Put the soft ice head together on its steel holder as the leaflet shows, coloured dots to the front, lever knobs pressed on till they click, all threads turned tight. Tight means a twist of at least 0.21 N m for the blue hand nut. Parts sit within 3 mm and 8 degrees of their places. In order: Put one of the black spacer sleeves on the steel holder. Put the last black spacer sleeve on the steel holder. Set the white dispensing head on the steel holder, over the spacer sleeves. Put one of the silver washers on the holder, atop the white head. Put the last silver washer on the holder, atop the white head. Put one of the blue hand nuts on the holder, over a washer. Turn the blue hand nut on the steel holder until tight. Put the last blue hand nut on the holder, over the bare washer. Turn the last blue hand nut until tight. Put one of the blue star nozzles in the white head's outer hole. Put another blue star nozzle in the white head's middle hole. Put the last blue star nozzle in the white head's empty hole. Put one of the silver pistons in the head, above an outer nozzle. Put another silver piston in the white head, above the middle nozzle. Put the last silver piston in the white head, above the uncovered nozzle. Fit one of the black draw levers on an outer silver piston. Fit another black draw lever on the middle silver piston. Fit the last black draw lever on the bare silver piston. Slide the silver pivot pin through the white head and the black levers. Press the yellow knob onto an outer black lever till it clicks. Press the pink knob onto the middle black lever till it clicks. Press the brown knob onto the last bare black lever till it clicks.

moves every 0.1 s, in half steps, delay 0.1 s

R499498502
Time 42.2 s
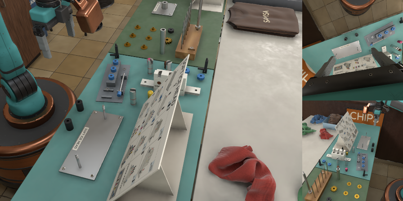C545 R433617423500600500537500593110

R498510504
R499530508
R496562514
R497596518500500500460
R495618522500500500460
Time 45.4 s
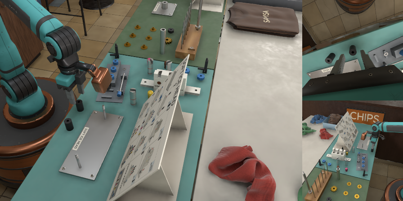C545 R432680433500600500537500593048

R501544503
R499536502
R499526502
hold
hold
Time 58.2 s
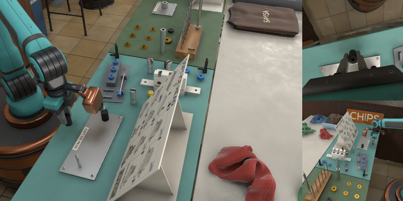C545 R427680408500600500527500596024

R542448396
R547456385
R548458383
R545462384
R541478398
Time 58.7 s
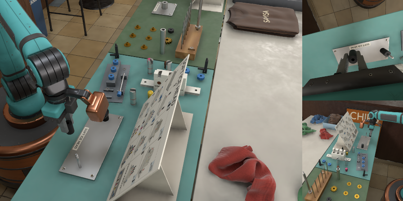C545 R435668387500600501527499596024

R534494415
R523510440
R514516462
R507512483498502499500
R502504494
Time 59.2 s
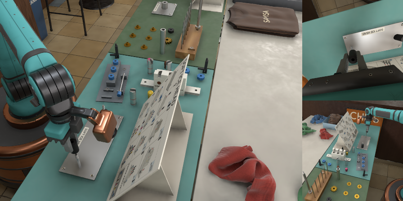C545 R442667370500600501527500596024

hold
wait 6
R499498502
R499500502
R500502500
R499504502
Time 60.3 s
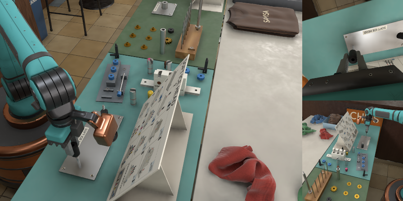C545 R442669369500600500528500596024

R499506502
R499506502
R499504502
R499504502
R499506502
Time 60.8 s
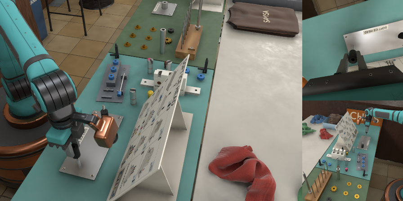C545 R442670368500600500528500596024

R499508502
R498510504
R498512504
R498512504
R499512502
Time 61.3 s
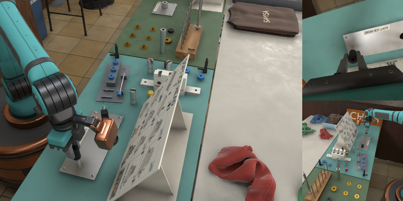C545 R442673369500600500528500596024

R499510502
R499510502
R499510502
R499512502
R499512502
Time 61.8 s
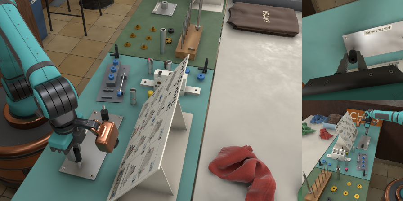C545 R442676368500600500528500596024

R499512502
R499512502
R499512502
R499512502
R499510502
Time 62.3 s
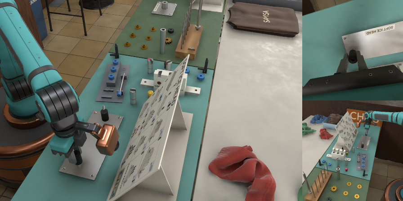C545 R442679368500600500528500596024

R499510502
R498510504
R499512502
R499512502
R499512502
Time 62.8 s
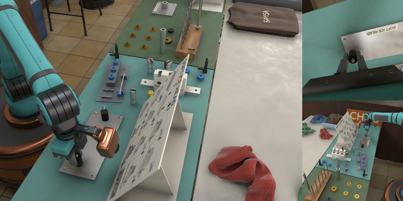C545 R442682368500600500528500596024

R499510502
R499510502
R499510502
R498512504
R498512504
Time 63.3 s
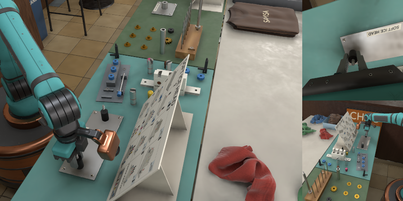C545 R442685368500600500528500596024

R499510502
R499506502
R499504502
hold
hold
R499500502500500500510
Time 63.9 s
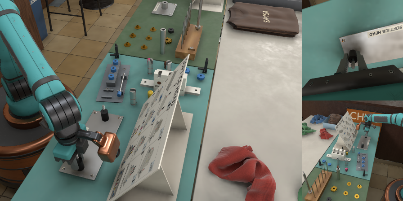C545 R442687368500600500528500596024

hold
hold
hold
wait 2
R499476502
R498452504
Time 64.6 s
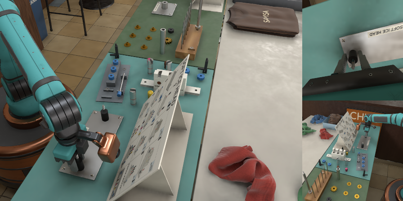C545 R442688368500600500528500596034

R501418507
R507396514
R525396534
R543408557500498500540
R562424579500498500540
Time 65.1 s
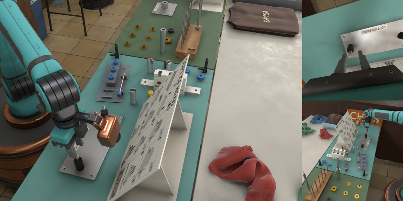C545 R445670371500600500528500596038

R571434593500498500535
R578442598
R579444601
R579444601
R576442602
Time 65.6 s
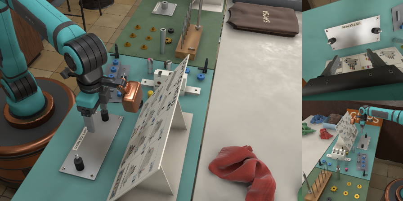C545 R461657390500600499527501596084

R576444602
R578444603501498498500
R579444601
R579446601
R580450604
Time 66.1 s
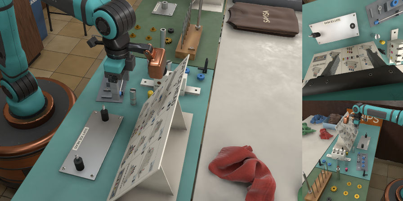C545 R478646411500600499526501597084

R582460604502498501500
R583472607
R583484607
R584496610
R583506607
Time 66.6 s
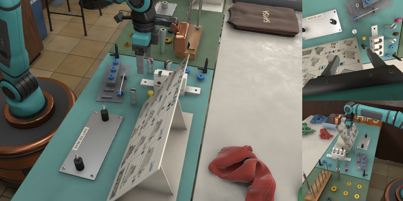C545 R496639433500600500525500597084

R577532600
R569558588501498498500
R558584577
R552598568
R541596557
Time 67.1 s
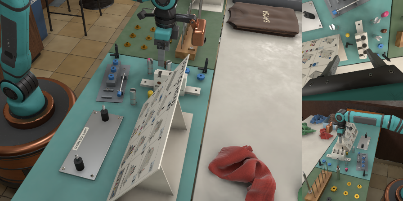C545 R511650452500600500524500597084

R534586547
R525564534
R516544524
R508520512
R502508505
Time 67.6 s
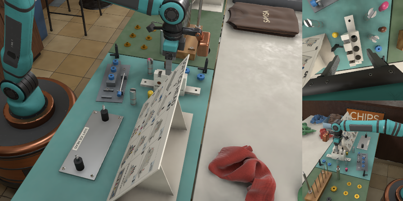C545 R518666461500600500524500597084

hold
hold
hold
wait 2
R499514502
R499532502500502500500
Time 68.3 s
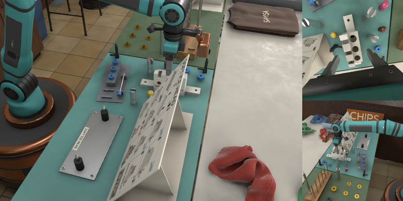C545 R518666461500600500524500597084

R500556500
R500568500
R500570500
R497564501
R497548501
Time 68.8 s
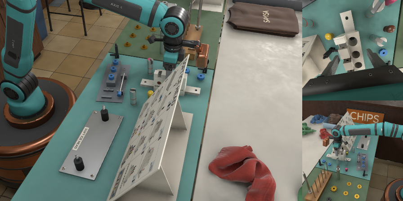C545 R519679461500600500525500597084

R497532501
hold
hold
R498498499
hold
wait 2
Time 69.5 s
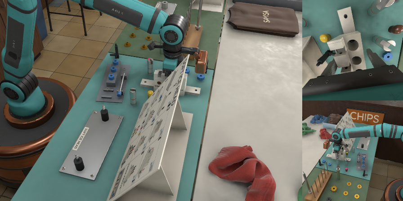C545 R519685461500600500525500597084

R498498499500500500460
R498498499500500500460
R498498499500500500460
hold
R499496502
R499496502500500500460
R499496502500500500460
R497496501500500500490
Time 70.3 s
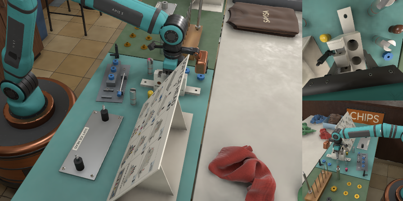C545 R519685461500600500525500597058

R498496499500500500490
R498496499500500500490
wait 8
R498476499
R494452499
R483420504500504500500
R465398507501510498500
R434398511501518498500
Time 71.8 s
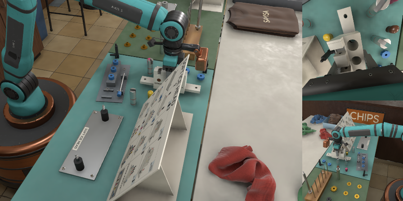C545 R518679461500600500525500597058

R406410512498526499500
R386424508498534499500
R381432499500540500500
R384438486500542500500
R392446473499544502500
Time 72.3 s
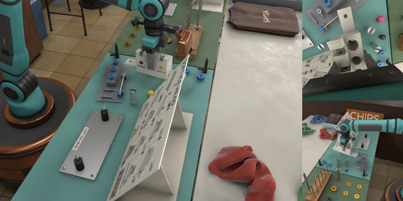C545 R500662463501600500544500590058

R404460461499544502500
R413474450499546502500
R424488439500546500500
R432496430500546500500
R440500420500544500500
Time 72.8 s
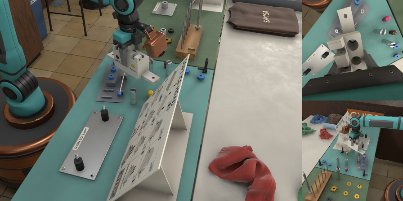C545 R480654455500600500571500571058

R447502415500544500500
R454502409499544502500
R458504404499546502500
R462504399499546502500
R463504397498546499500
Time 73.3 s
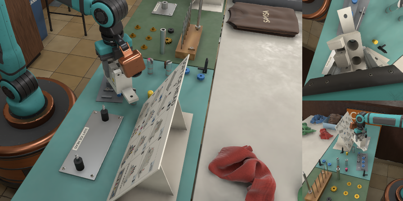C545 R469656437500600501590500544058

R466504396498544499500
R466504396498544499500
R465504398499544502500
R462504401499546502500
R458504404499546502500
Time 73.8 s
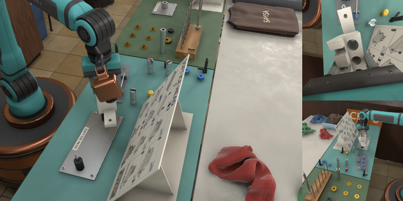C545 R461658416501600500599499512058

R456504410500544500500
R455508422498540499500
R458512436498534499500
R467516455497526501500
R478518471499518502500
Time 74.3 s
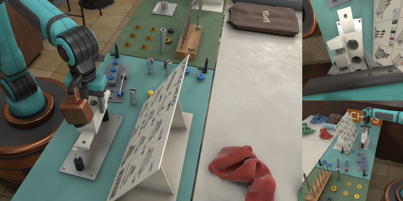C545 R452660398501600500598499481058

R487512486
hold
hold
hold
hold
hold
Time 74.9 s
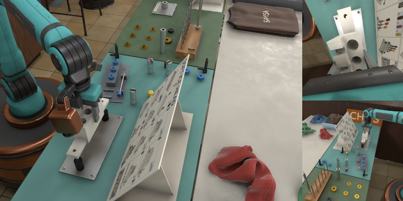C545 R449663394500600500596500473058

R500494504
hold
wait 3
R499498502
R499502502
R499504502
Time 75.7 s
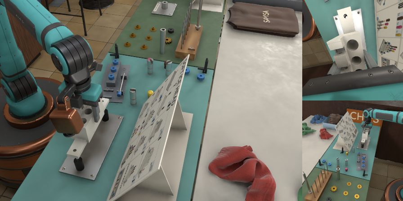C545 R449663394500600500596500473058

R499504502
R499502502
R499502502
R498502504
R498502504
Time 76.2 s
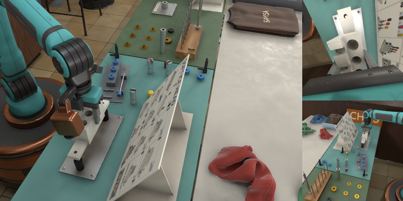C545 R449665394500600500596500473058

R498504504
R499504502
R499506502
R499506502
R498506504
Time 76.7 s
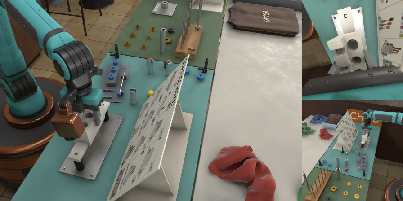C545 R449668394500600500596500473058

R498506504
R499506502
R499506502
R499506502
R498506504
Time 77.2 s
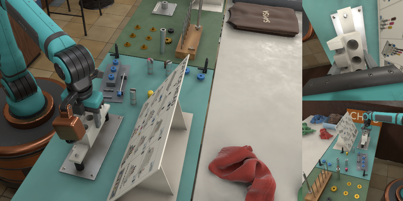C545 R449670394500600500596500473058

R498504504
R499506502
R499504502
R499504502
hold
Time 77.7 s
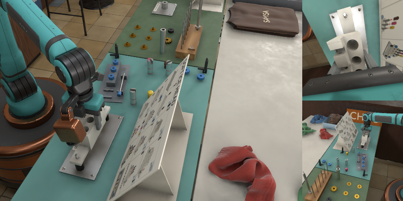C545 R449673394500600500596500473058

hold
R499502502500500500516
hold
hold
hold
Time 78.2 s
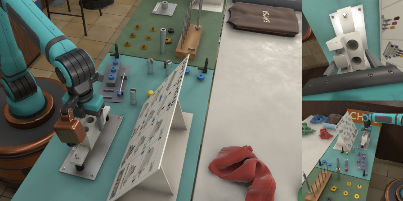C545 R449673394500600500596500473074

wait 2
R498476504
R498450504
R498414506
R496396514500498500500
R496406540500492500500
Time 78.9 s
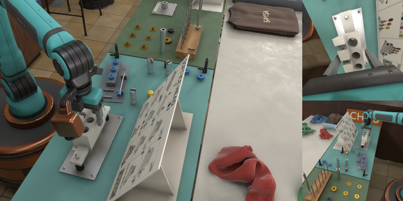C545 R449665394500600500596500473074

R494432569500486500460
R491464603500480500460
R488486625500474500460
R488510636500472500500
R487530638500472500500
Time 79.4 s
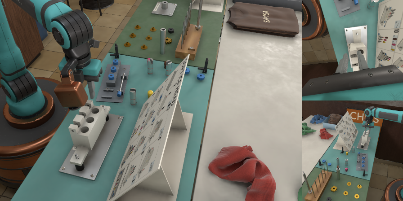C545 R448654412500600500599500486028

R487548633500472500500
R487558632500474500500
R487566627502474501500
R489568623502474501500
R489572608502478501500
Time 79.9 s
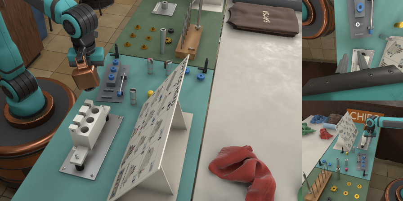C545 R446665440500600499600500506028

R490568589501482498500
R493558562501488498500
R494542539501492498500
R498522521
hold
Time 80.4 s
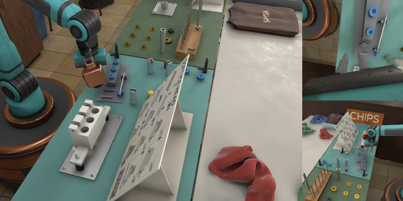C545 R445678455500600499599500517028

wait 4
R498498499
R498500499
hold
hold
hold
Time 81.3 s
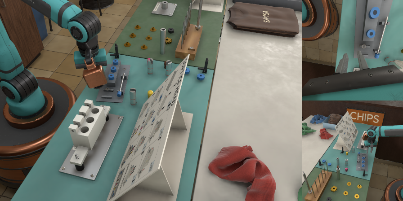C545 R445679456500600500599500517028

R508506501
R521518502
R537532505
R546542509
R544542508500502500500
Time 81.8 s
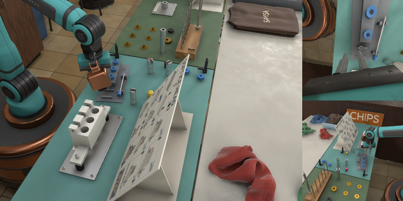C545 R449682456500600500599500517028

R536538507
R523528503
R514520504
R506510502
hold
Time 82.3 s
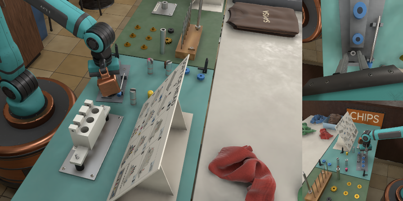C545 R456690457500600500599500516028

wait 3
R499500502
R499502502
R499504502
R498504499
R498504499
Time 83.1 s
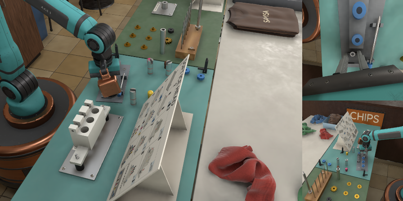C545 R456691457500600500599500516028

R498504499
R499498502
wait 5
R498498499500500500496
hold
R498498499500500500496
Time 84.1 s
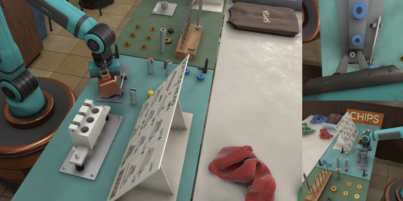C545 R456691457500600500599500516024

hold
R499498502500500500496
hold
R499498502500500500496
hold
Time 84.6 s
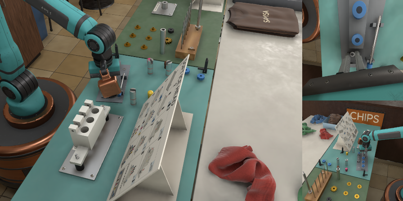C545 R456691457500600500599500516016

R498498499500500500496
hold
hold
hold
R497478501
R499458497500496500500
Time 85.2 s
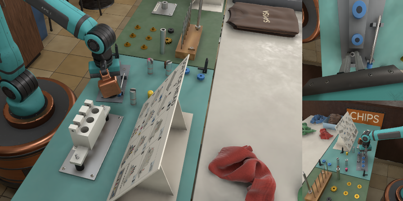C545 R456691457500600500599500516014

R501436483500484500500
R502428464500468500500
R502434438500446500500
R505444417500430500500
R507452403500418500500
